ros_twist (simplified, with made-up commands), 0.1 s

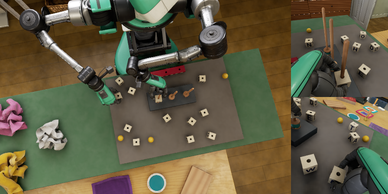R 432 -229 830, -5 34 -94, 98 19 1, 15, tips 15 25 124, 15 66 125, 7 44 66, -9 40 59, -21 40 53. L 487 -29 892, 61 -5 -79, -6 -100 2, 16, tips 14 -24 124, 15 -65 125, 7 -45 63, -10 -43 56, -22 -42 51. Base. Camera 602 -119 1865, -13 3 -99, 19 98 0

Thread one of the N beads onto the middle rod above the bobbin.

right_twist: {linear: {x: 0.000, y: 0.000, z: 0.000}, angular: {x: 0.00, y: 0.00, z: 0.00}}
right_gripper: {position: 0.000}
right_thumb: {thumb_x: 0.000, thumb_y: 0.000, thumb_z: 0.000}
right_index: {index_x: 0.000, index_y: 0.000, index_z: 0.000}
right_middle: {middle_x: 0.000, middle_y: 0.000, middle_z: 0.000}
right_ring: {ring_x: 0.000, ring_y: 0.000, ring_z: 0.000}
right_little: {little_x: 0.000, little_y: 0.000, little_z: 0.000}
left_twist: {linear: {x: 0.002, y: 0.001, z: -0.043}, angular: {x: 0.00, y: 0.00, z: 0.00}}
left_gripper: {position: 0.001}
left_thumb: {thumb_x: 0.000, thumb_y: 0.000, thumb_z: 0.000}
left_index: {index_x: 0.000, index_y: 0.000, index_z: 0.000}
left_middle: {middle_x: 0.000, middle_y: 0.000, middle_z: 0.000}
left_ring: {ring_x: 0.000, ring_y: 0.000, ring_z: 0.000}
left_little: {little_x: 0.000, little_y: 0.000, little_z: 0.000}
cmd_vel: {linear: {x: 0.000, y: 0.000}, angular: {z: 0.00}}
